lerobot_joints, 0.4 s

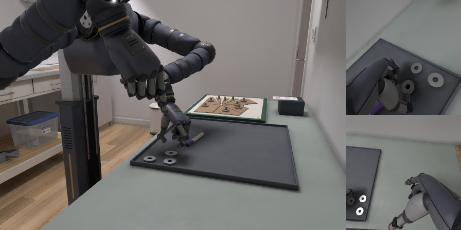R joints 10 68 19 100 84 -101 35, 426 -456 254, -26 48 -84, 88 -23 -41, 72, tips 15 -12 123, 15 106 124, 6 44 75, -10 40 66, -21 39 60. L joints 72 -3 -109 100 30 -69 101, 382 -186 37, -7 -15 -99, -92 39 0, 30, tips 16 -15 108, 16 -78 108, 7 -43 74, -10 -40 66, -22 -39 60. Torso joints 714. Base. Camera 687 -977 363, -34 90 -26, 94 35 0
{"right_j1.pos": 10.2, "right_j2.pos": 67.7, "right_j3.pos": 18.7, "right_j4.pos": 100.3, "right_j5.pos": 83.7, "right_j6.pos": -101.0, "right_j7.pos": 34.6, "right_grip.pos": 75, "right_thumb_x.pos": 15.1, "right_thumb_y.pos": -12.3, "right_thumb_z.pos": 123.0, "right_index_x.pos": 15.4, "right_index_y.pos": 105.6, "right_index_z.pos": 123.8, "right_middle_x.pos": 6.0, "right_middle_y.pos": 43.7, "right_middle_z.pos": 74.6, "right_ring_x.pos": -9.7, "right_ring_y.pos": 39.8, "right_ring_z.pos": 66.2, "right_little_x.pos": -21.5, "right_little_y.pos": 39.0, "right_little_z.pos": 59.9, "left_j1.pos": 72.0, "left_j2.pos": -3.0, "left_j3.pos": -108.6, "left_j4.pos": 99.7, "left_j5.pos": 29.7, "left_j6.pos": -68.9, "left_j7.pos": 100.7, "left_grip.pos": 32, "left_thumb_x.pos": 15.7, "left_thumb_y.pos": -15.3, "left_thumb_z.pos": 107.8, "left_index_x.pos": 15.8, "left_index_y.pos": -78.3, "left_index_z.pos": 108.2, "left_middle_x.pos": 6.6, "left_middle_y.pos": -43.3, "left_middle_z.pos": 74.0, "left_ring_x.pos": -9.7, "left_ring_y.pos": -40.2, "left_ring_z.pos": 66.0, "left_little_x.pos": -21.6, "left_little_y.pos": -39.0, "left_little_z.pos": 59.8, "t1.pos": 713.8, "forward.pos": 0.0, "left.pos": 0.0, "turn_left.pos": 0.0}

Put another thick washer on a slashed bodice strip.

{"right_j1.pos": 10.2, "right_j2.pos": 67.7, "right_j3.pos": 18.7, "right_j4.pos": 100.3, "right_j5.pos": 83.7, "right_j6.pos": -101.0, "right_j7.pos": 34.6, "right_grip.pos": 75, "right_thumb_x.pos": 14.9, "right_thumb_y.pos": -12.0, "right_thumb_z.pos": 123.1, "right_index_x.pos": 15.4, "right_index_y.pos": 105.7, "right_index_z.pos": 124.1, "right_middle_x.pos": 5.9, "right_middle_y.pos": 43.4, "right_middle_z.pos": 74.6, "right_ring_x.pos": -9.8, "right_ring_y.pos": 39.8, "right_ring_z.pos": 66.1, "right_little_x.pos": -21.3, "right_little_y.pos": 39.0, "right_little_z.pos": 59.8, "left_j1.pos": 69.3, "left_j2.pos": -2.4, "left_j3.pos": -108.0, "left_j4.pos": 98.8, "left_j5.pos": 27.3, "left_j6.pos": -68.7, "left_j7.pos": 99.6, "left_grip.pos": 32, "left_thumb_x.pos": 15.6, "left_thumb_y.pos": -15.3, "left_thumb_z.pos": 107.9, "left_index_x.pos": 15.3, "left_index_y.pos": -77.9, "left_index_z.pos": 108.0, "left_middle_x.pos": 6.6, "left_middle_y.pos": -43.3, "left_middle_z.pos": 74.1, "left_ring_x.pos": -9.7, "left_ring_y.pos": -40.2, "left_ring_z.pos": 66.0, "left_little_x.pos": -21.5, "left_little_y.pos": -39.1, "left_little_z.pos": 60.0, "t1.pos": 713.9, "forward.pos": 0.0, "left.pos": 0.1, "turn_left.pos": 0.0}
